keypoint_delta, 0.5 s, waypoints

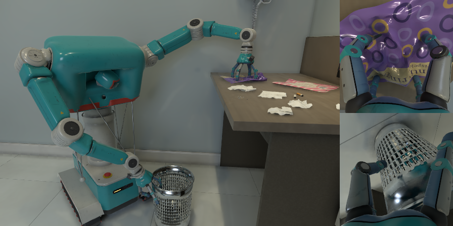R -80 694 889, 47 87 15, 83 -50 26, 54, tips 0 -33 123, 94 0 111, 0 35 123, -95 0 110. L 393 187 1165, 0 100 0, -71 0 -71, 116, tips 0 66 123, 64 0 122, 0 -64 122, -64 0 123. Camera 898, 0 31 95, 100 0 0

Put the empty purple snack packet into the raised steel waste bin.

R499500499516490506485508497t500511500i503500497m500491500r499500499 L501504501515499517481500483t500494500i489500501m500510501r509500501
